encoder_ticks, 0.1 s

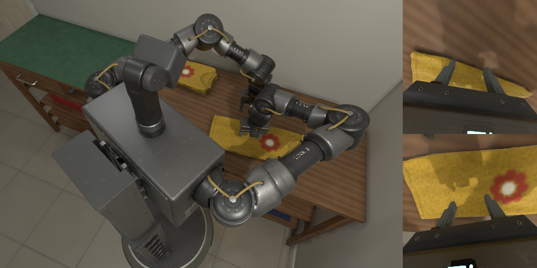R joints 100 18 -106 120 -70 -7 -29, 456 -98 71, 14 11 -99, 63 -78 0, 65. L joints 106 -10 -124 73 -60 24 33, 563 -13 72, 2 2 -100, 62 -78 0, 65. Torso joints 698. Base. Camera -121 -305 942, 42 35 -84, 69 -72 4
3182,2258,839,3413,1257,1965,1721,65,3251,1934,639,2875,1365,2318,2426,65,698,0,0,2048

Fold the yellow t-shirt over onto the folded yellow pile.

3184,2257,840,3413,1255,1966,1728,65,3252,1937,640,2880,1367,2316,2422,65,698,0,0,1990
